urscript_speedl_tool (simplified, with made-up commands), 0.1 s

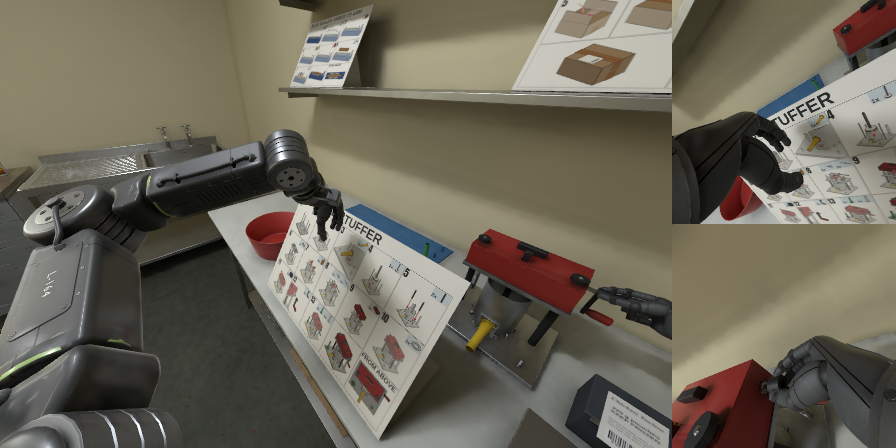R 586 394 346, -56 29 77, 83 21 52, 12, tips 12 25 104, 20 49 105, 4 51 104, -9 36 47, -18 35 42. L -15 277 425, 0 100 0, -50 -1 -87, 36, tips 13 -15 104, 20 -64 106, 5 -64 105, -8 -34 55, -18 -33 50. Base. Head 30 31. Camera 600, 0 52 85, 100 0 0

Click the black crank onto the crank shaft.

right: speedl(in_tool([0.001, 0.005, 0.001, 0.00, 0.00, 0.00]), a=5)
right: rq_move(255)
right: set_thumb([0.000, 0.000, 0.000])
right: set_index([0.000, 0.000, 0.000])
right: set_middle([0.000, 0.000, 0.000])
right: set_ring([0.000, 0.000, 0.000])
right: set_little([0.000, 0.000, 0.000])
left: speedl(in_tool([0.000, 0.000, 0.000, 0.00, 0.00, 0.00]), a=5)
left: rq_move(139)
left: set_thumb([0.000, 0.000, 0.000])
left: set_index([0.000, 0.000, 0.000])
left: set_middle([0.000, 0.000, 0.000])
left: set_ring([0.000, 0.000, 0.000])
left: set_little([0.000, 0.000, 0.000])
set_base([0.000, 0.000, 0.00])
set_head([0.00, 0.00])
